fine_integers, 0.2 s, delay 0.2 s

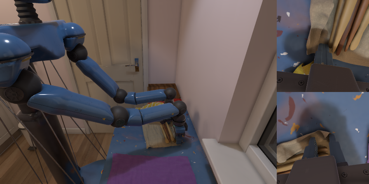R 660 1 837, 5 -5 -100, 4 -100 6, 27. L 625 164 834, 1 0 -100, -98 -18 -1, 0. Base. Camera 494 -612 1504, -7 87 -48, 100 6 -5
66049,114,83682,30858,613,776,2741,62498,16433,83387,-24065,20164,-125,0,0,0,0

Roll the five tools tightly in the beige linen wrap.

66137,408,83557,30859,619,772,2141,62437,16440,83056,-24097,20195,-79,198,1,-2,0
